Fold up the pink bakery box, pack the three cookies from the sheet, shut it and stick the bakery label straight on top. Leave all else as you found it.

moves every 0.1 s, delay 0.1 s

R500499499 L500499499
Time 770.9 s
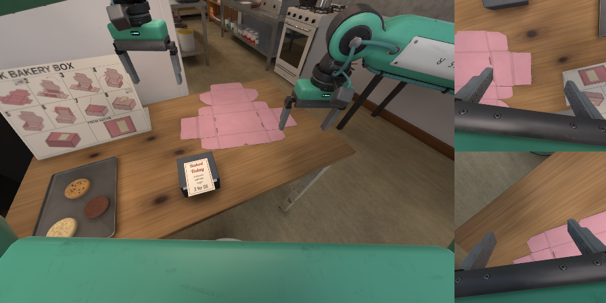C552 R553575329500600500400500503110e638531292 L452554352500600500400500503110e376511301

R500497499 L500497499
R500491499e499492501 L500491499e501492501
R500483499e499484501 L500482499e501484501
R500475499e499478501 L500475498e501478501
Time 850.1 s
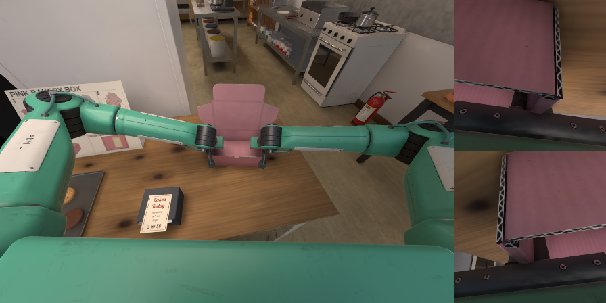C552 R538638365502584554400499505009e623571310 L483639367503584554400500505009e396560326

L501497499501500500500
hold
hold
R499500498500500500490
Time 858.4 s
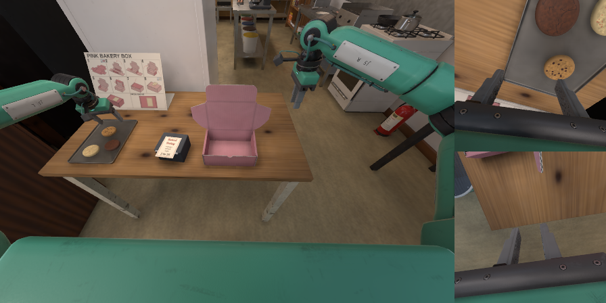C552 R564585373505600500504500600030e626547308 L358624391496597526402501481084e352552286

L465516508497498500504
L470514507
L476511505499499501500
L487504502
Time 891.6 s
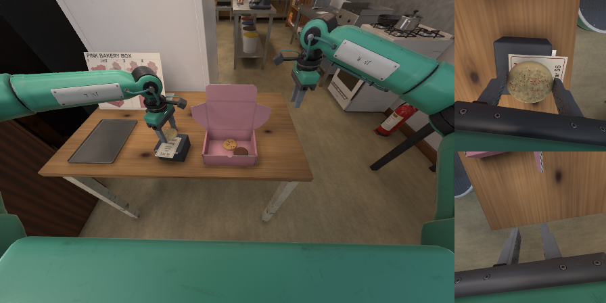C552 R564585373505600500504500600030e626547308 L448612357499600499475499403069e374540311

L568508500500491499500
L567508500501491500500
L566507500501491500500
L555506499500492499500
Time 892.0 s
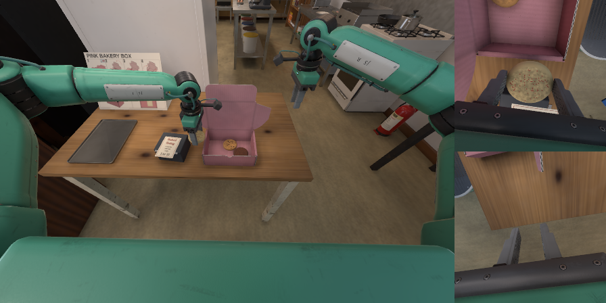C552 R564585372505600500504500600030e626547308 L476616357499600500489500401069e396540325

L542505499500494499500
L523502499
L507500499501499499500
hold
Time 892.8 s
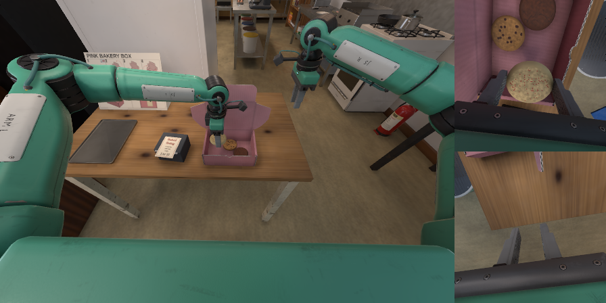C552 R564585372505600500504500600030e626547308 L491618357500600500496500400069e405542329

L498499500
hold
hold
hold
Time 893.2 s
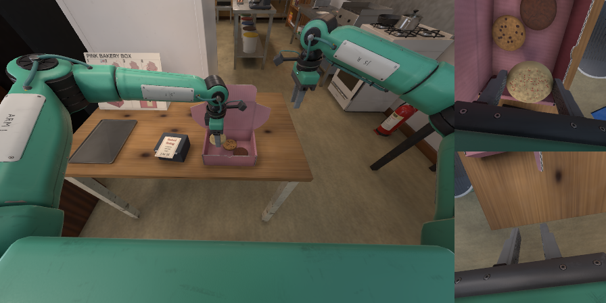C552 R564585372505600500504500600030e626547308 L491618358500600500496500400069e405542329

L499508500
L497518500500499501500
L496528500e504513503
L495533501e504515503
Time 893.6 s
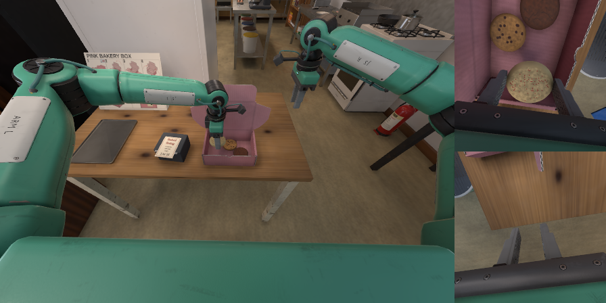C552 R564585372505600500504500600030e626547308 L490625358499600500497500400069e406545329

L495535500
L495533499
L496527499
L497520500
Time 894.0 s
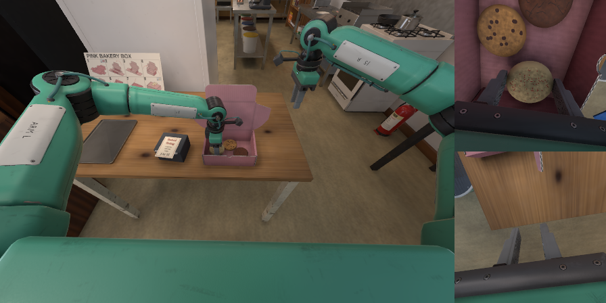C552 R564585372505600500504500600030e626547308 L488639358499600499497499400069e406552330

L498514499
L499508499500500500509
L499504499
hold
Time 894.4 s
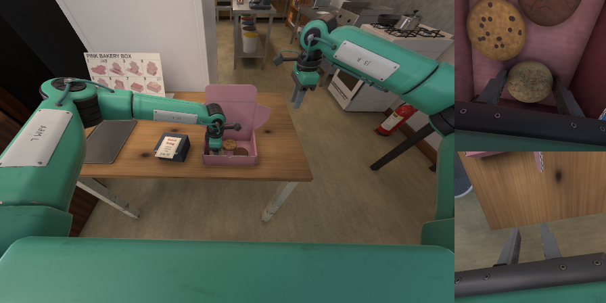C552 R564585372505600500504500600030e626547308 L488643358499600499497499400078e406555330

hold
hold
hold
L500491499
L501482499
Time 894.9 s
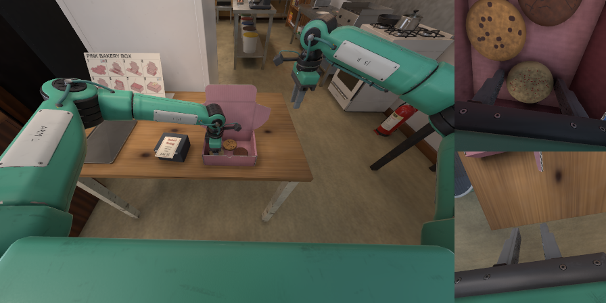C552 R564585372505600500504500600030e626547308 L488642358499600499497499400078e406554330

L503471499
L504463498
L505454499
L503451499500502500500e499474497
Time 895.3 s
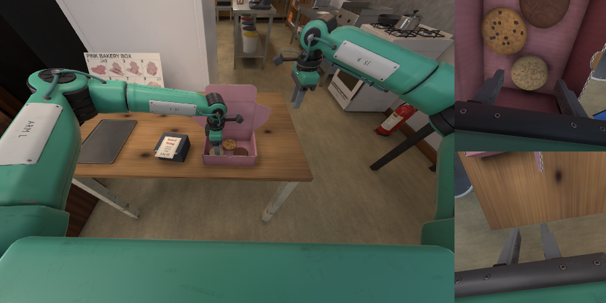C552 R564585372505600500504500600030e626547308 L490628358499600500497500400078e406547330

L494450499500507500500e493474494
R497499499 L483451500500514500488e483477490
R486497503 L471456501500521500500e475484487
R473495507500500500505 L463458503500524500484e470485484
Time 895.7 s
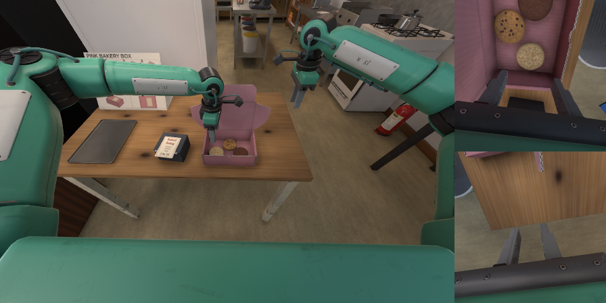C552 R562585373505600500504500600030e624547309 L483608359500600500478500402066e398537326

R465495509 L462462506500521500500
R462495509 L466464512500513501488
R465497509 L474467520500501502500
R469500508 L481468528500489502496
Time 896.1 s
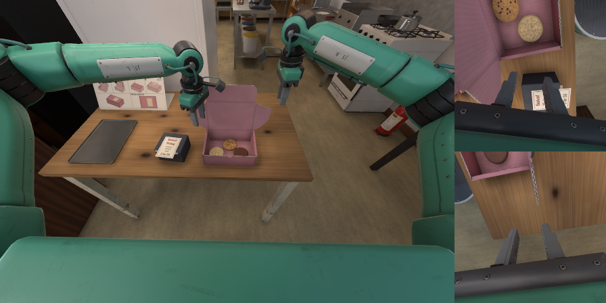C552 R547584377505600499504501600035e613546317 L470593364499600501460500408039e390532320

R480509505 L487473534500480503500
R490516502 L490477536501476503500
R497514500 L493487530501478503500
R499506499 L495500520501484502500
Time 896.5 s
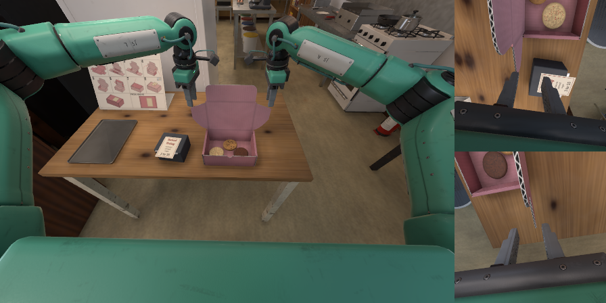C552 R541589379505600499504501600035e609548319 L465584378495600500489499401035e395528321

L497510510501492501500
L499514503e504505503
L500510500
L500503499
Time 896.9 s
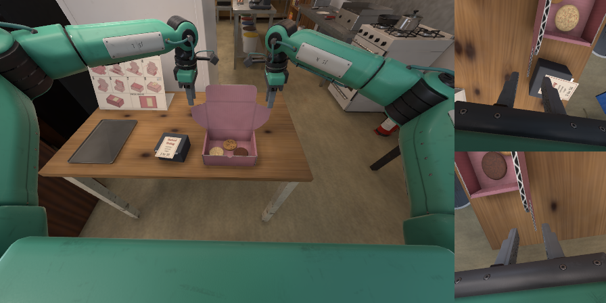C552 R541589379505600499504500600035e609548319 L465589381494600500497500400035e397529322

hold
hold
R500506499 L500506499
R500514500 L500514499
R501522501 L500522500
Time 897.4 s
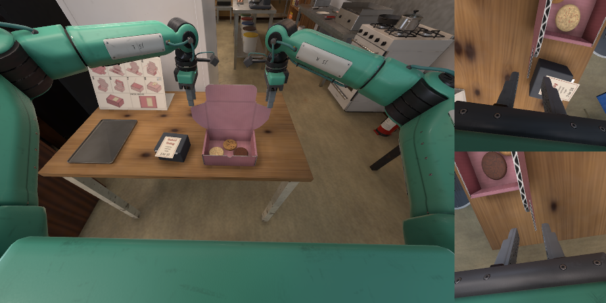C552 R541591379505600499504500600035e609549320 L465591381494600500496500400035e396531323

R501524502501500500494 L500524500500500500494
R500518501 L500519499
R500509499500500500479 L500509499500500500474
R500503498
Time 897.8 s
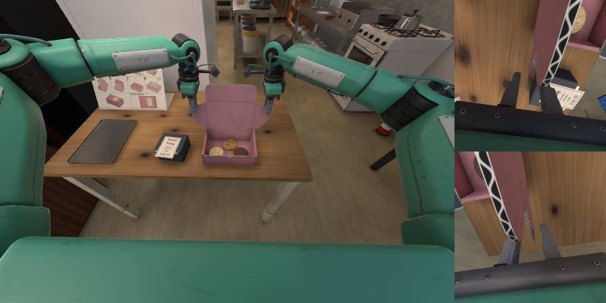C552 R541599380505600500503500600019e609553319 L465599381494600500496500400018e396534323

L500500499
hold
R500499499500501500493 L500500498500498500492
R499499495501509500500 L501499495501491500500
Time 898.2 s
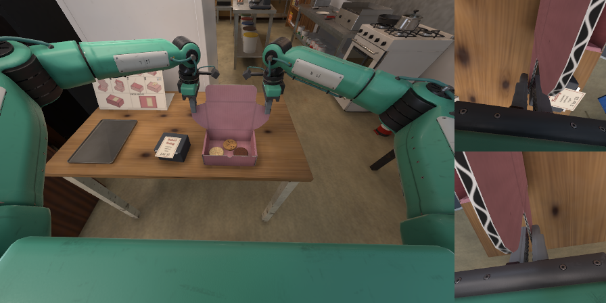C552 R542600380505600500504500600002e609553320 L465600382494600500497500400002e396534324

R498499491501518500500 L501499491501483500500
R497500487502525500500 L503499487502475499500
R495500484502530500500 L504500484503470499500e497494497
R494500482503533501500 L506500482504467498500
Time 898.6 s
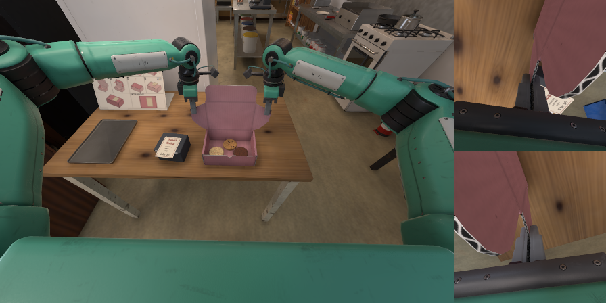C552 R541600376505600500530498595002e612554318 L465600378494600500524501403002e394533322

R492501483504533501500e505498497 L507501483504467498500
R490502483505533502500e505499497 L509502483505467497500
R489503484506532502500e502503499 L510502484506468497500
R488503485506532503500e502506499 L511503484506468496500
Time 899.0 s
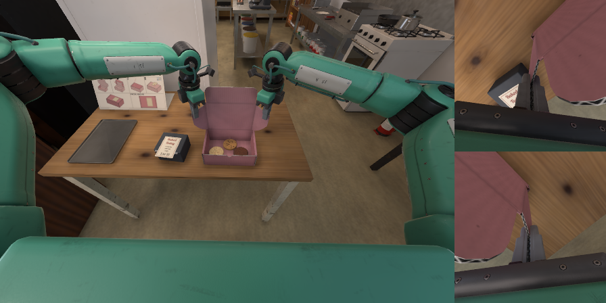C552 R538600370504600505570494571002e614553317 L468600371496600505565506424002e392530321

R487504485506532504500 L512503485506467495500
R486504486507532504500 L513504486507468494500
R486505487508532505500 L513505487508469494500
R486506489509531506500 L513506488509470493500
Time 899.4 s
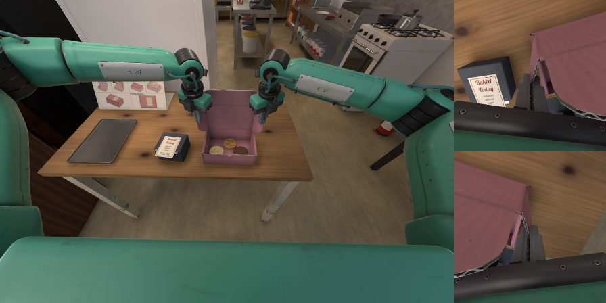C552 R533602364502599514595494531002e615555316 L473602365498599513592506462002e392528320

R486508489511529507500 L513507488511471492500
R488510488514525507500 L511510487514475492500
R491513487517519506500 L509513486517481493500e502500502
R495518486521511503500 L504517485521489495500e503503503
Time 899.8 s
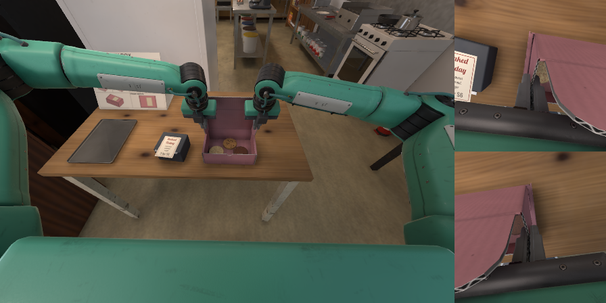C552 R528605360500595532600502492002e617559315 L478606361501595531600499501002e392527320

R498522486525505500500 L501521485524495497500e504509505
R500524487527502499500 L499524486527499499500
R501524489526500498500 L499524488526501501500
R502522491522499497500 L499521491522502501500
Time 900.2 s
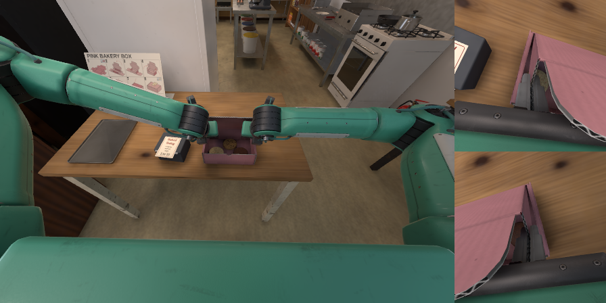C552 R526615355501578563599508488002e618567314 L478615355502578563600493505002e394534323

R501517494517499497500 L499517494517502501500e512523510
R501509496510500497500 L499509496509501501500
R500503498
hold
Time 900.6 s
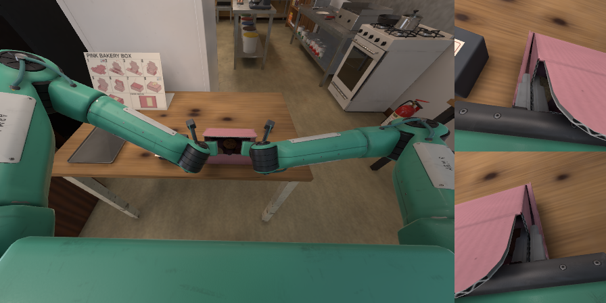C552 R527620352502563578599508492002e617572314 L478620353503563578600493502002e397540326

R500500500
hold
R500500500500501499524
hold
hold
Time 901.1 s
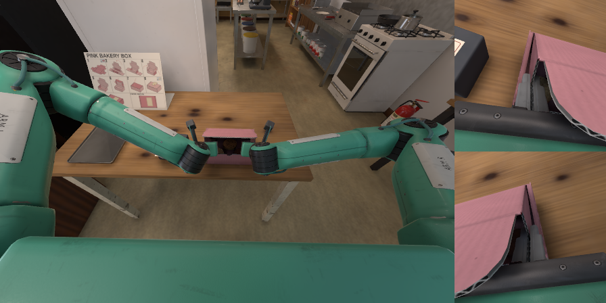C552 R527620353502563578599507491021e617572314 L478620353503563578600493502002e397540326

R500499499500500500500
R500497496
R500492490500499498500
R501487483500498497500
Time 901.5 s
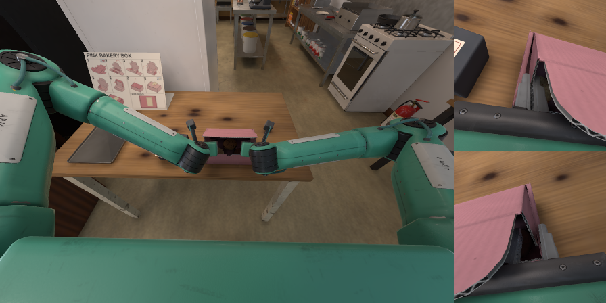C552 R527620352502563578599507491026e617572314 L478620353503563578600494501002e397540326

R504483478499497496500e502488500
R512484479498498496500e511484496
R526488487496499498500
R534491498491500500500
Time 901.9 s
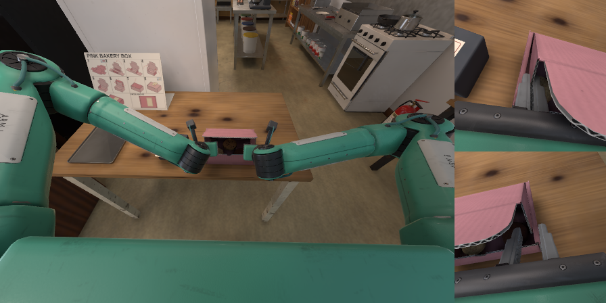C552 R530614344503564576600502495026e622567311 L478620353503563577600494501002e398540326

R531487509482500500500
R521481518474500500504e520468485
R510475524467499501500
R504472527464499502505
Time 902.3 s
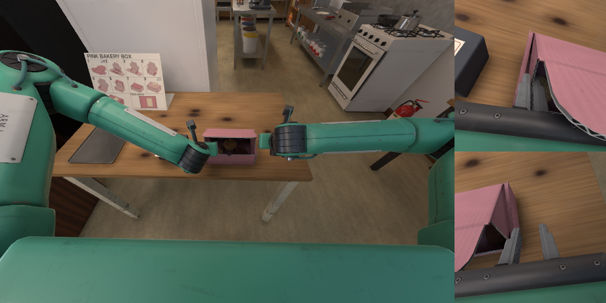C552 R541608349503583555600500495030e631555305 L478620353503563577600494502002e397540326

R501471527463499502500
R496474523467499502504
R484482516475499502500
R471491509484500501506
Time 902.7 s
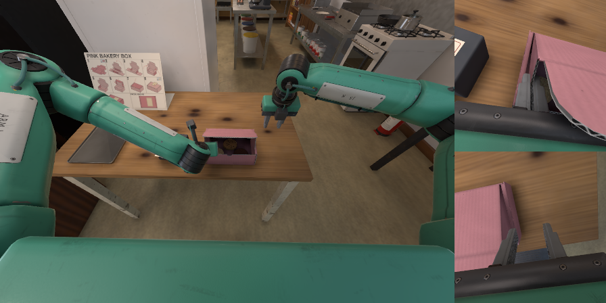C552 R541597360500600510600500496039e621549312 L478620353503563577600494501002e398540326

R459501503
R452505500498500499507
R450507498
R454508497501500500508
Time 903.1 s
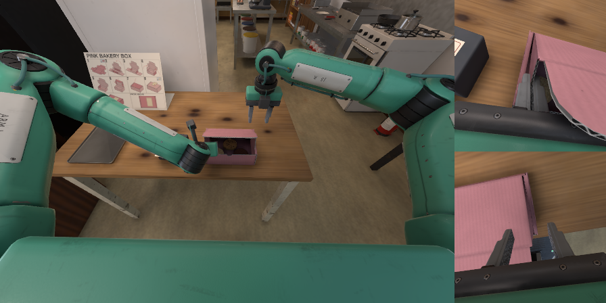C552 R524598362500600499600500496052e605550322 L478620353503563577600494501002e398540326

R464510495
R476511493
R488512491e492502503
R496512490e498504501
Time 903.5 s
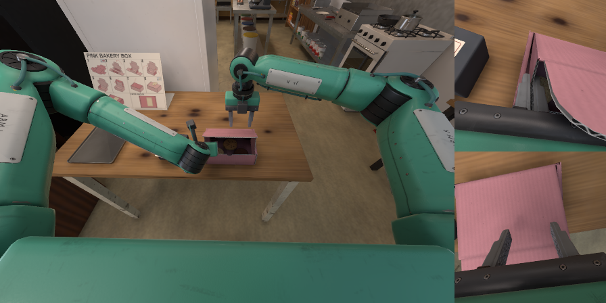C552 R511602360500600500600500496060e597551325 L478620353503563577600494501002e398540326

R501510491
R501507493
R500504495
R500502497
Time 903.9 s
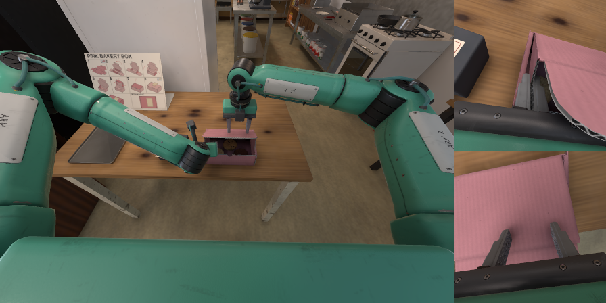C552 R510606358500600501600500496060e598553325 L478621353503563578600494501002e398540326

hold
hold
L500499499499499500524
hold
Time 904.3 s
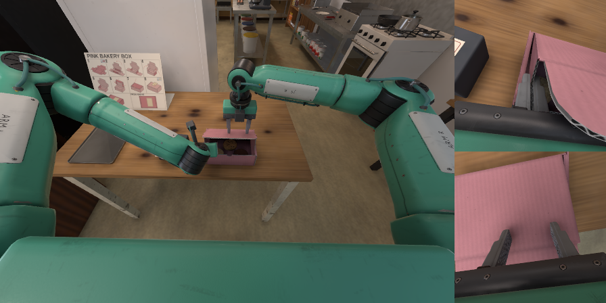C552 R510606357500600501600500496060e598553325 L478621353503563578600493502014e398540326

hold
hold
L500497497500501500500
L499493491500502502500
L497488484500503503500
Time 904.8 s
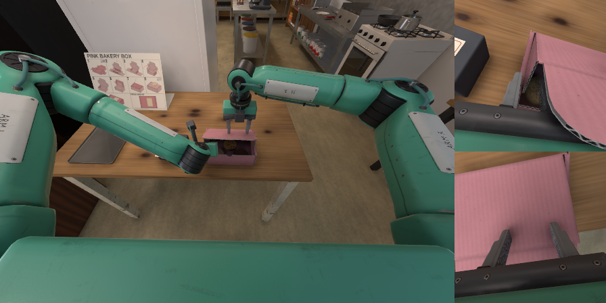C552 R510607357500600500600500496060e598553325 L478620353503563577600494501026e397539325

L494484480500503504500
L485484481498502503500e486484489
L473488490496501502500e470484480
L466492500492498500500e462485474
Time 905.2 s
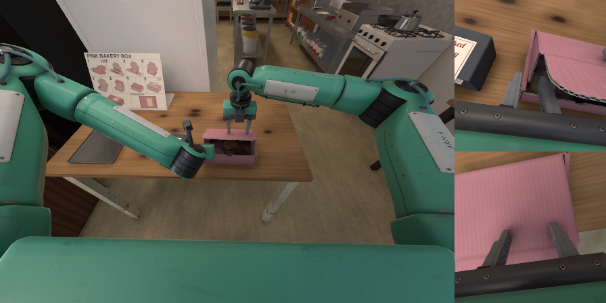C552 R510607357500600500600500496060e598553325 L473614345503565576600498497026e391533321

L470494510484492498500
R500501498 L480493518477485496508
R501506496502500500500 L491492524470480494500
R502511494504500500500 L496490527467477493509
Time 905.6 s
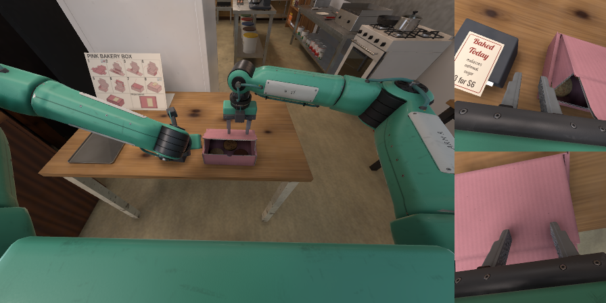C552 R511607357500600500600500496060e599554325 L462612351496582557599496513034e382528313

R502514492505500499500 L499490527466476492500
R501515492505500499500 L500491527465475492508
R501516492505500499500 L503493524467476494500
R501516493505500500500 L509495520470477496509e533513523
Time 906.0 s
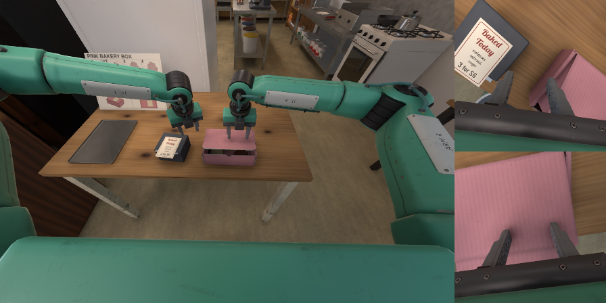C552 R511613354500600507600500496060e600556324 L462609363493599509588502547051e388530318

R501516494504500500500 L518498516474478499500e541514525
R501516495504500500500 L527501512477480501506e548516526
R500515496504500500500 L535504507480482504500
R500512497504500500500 L540506504482483506506
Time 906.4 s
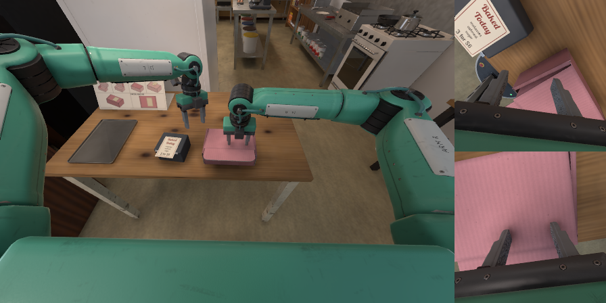C552 R511620352500599514600500496060e601559324 L470608370497595470571523567066e406535328

L543506503484484508500
R501502498 L541506502485485507508
L534505501487487506500
L523503500491490504500
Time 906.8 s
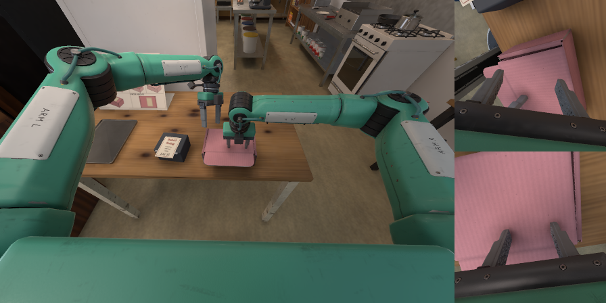C552 R511622351500599516600501496060e601560323 L486611371496585448551546572080e428544334

L512501500496495502500
L503500499499499500500
hold
hold
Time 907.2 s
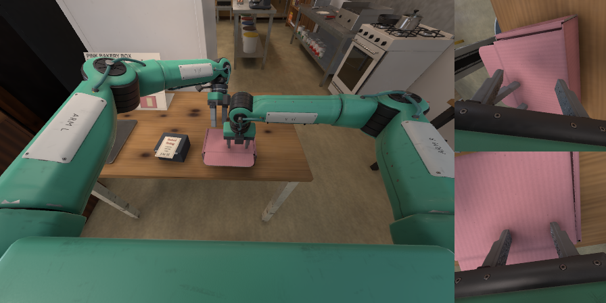C552 R511622351500599516600501496060e601560323 L491612372497582442545552572080e433546334

L498504499
L498510500500501500500
L498513500
L499513500500501500500
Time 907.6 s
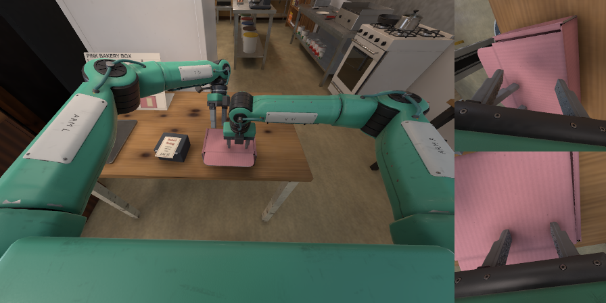C552 R511622351500599516600501496060e601560324 L490615372497582442546552572080e434548335

L498511500
L499510499
L500507499
L500505499
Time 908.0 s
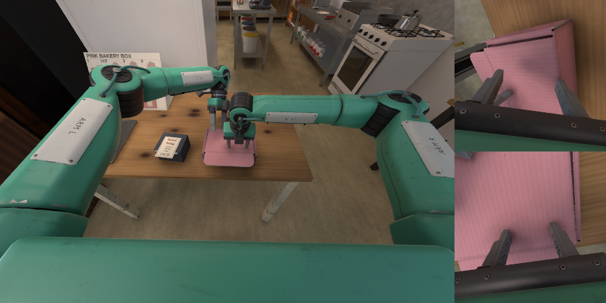C552 R511622351500599516600501496060e601560323 L490619372497582442546552572079e434550335

hold
hold
hold
L500506498
L500508498
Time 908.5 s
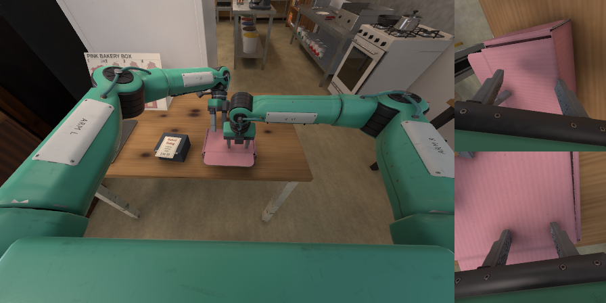C552 R511622352500599516600501496060e601560324 L490620373497582443546552572078e434551335

hold
L499508498
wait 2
R498500494
R496500487501500499488
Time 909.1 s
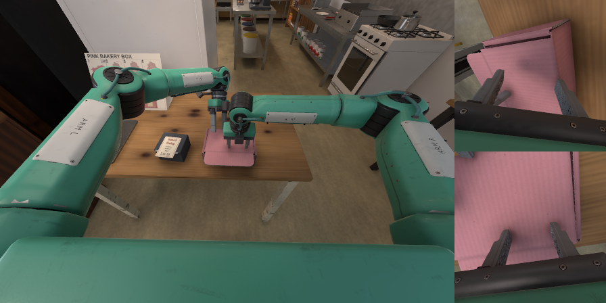C552 R511622352500599516600501496060e601560324 L490620373497582443547551572078e434551336

R494500479
R493500475501500500482
R493500473501500500500
R493500473502501500485
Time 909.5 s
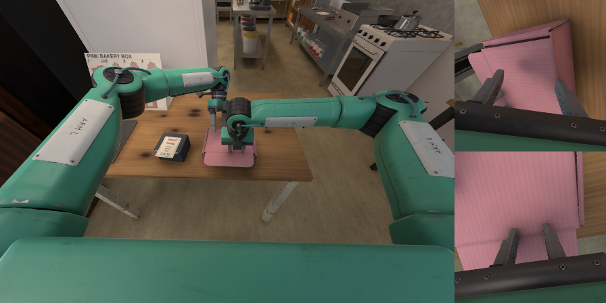C552 R508622343500598518600500495034e600560325 L490620373497582443547551572078e434551335

R492500473e492498503
R492501474502500499488
R494505479503500499500
R496510484504500500495
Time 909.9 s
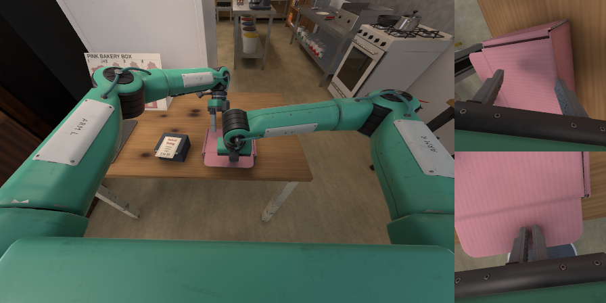C552 R505623332501598521600500495003e596560326 L490620373497582443547551572079e434551335

R498516491505500500500
R499520497506500500500
R500523500507500499500
R500524500507500499500
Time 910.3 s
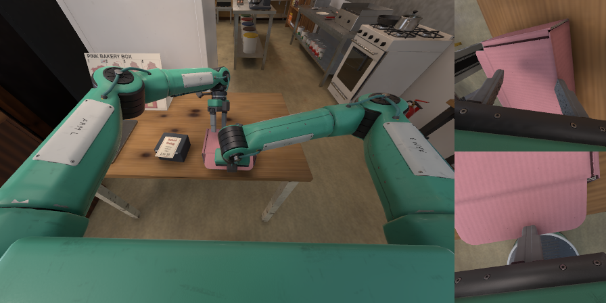C552 R504629329501596529600501494000e594564327 L490620373497582443547551572079e434551335

R501524503505500499500
R501524506504500500500
R501520511504500500500
R501515513504500500500
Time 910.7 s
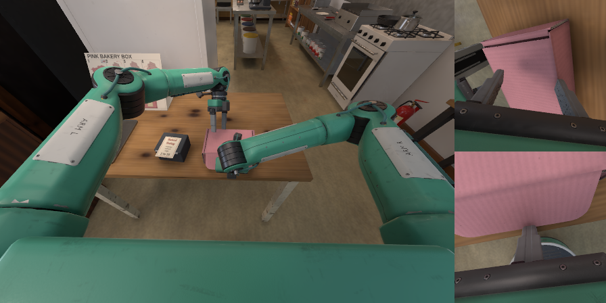C552 R505638331502593537600500495000e593570326 L490620374497583444547551572079e434551336

R501502516503500500500
R501490516503500500500e503488501
R501482515501501500500e502485501
R500480511499501500500
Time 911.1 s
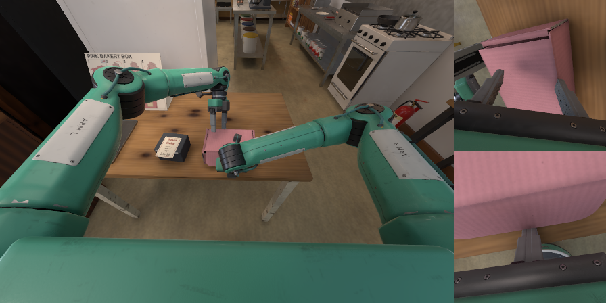C552 R505639336502592540600500495000e593567326 L490620374497583444546551573079e434551335

R500479509497500500500
R500479507495500500500
R500479505492500500500
R500479505489500501500
